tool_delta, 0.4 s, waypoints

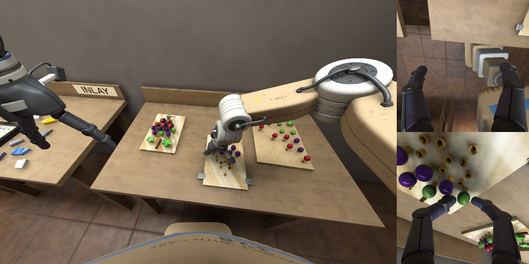R 71 504 338, -6 93 35, -87 13 -47, 26, tips 0 -20 146, 0 23 146. L -271 238 175, 0 100 0, 100 0 1, 126, tips 0 75 146, 0 -74 147. Base. Camera 558, 0 75 66, 100 0 0

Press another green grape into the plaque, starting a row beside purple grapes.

R499500498500500500504t500495500i500499500 L500500500500500500500 B500500501
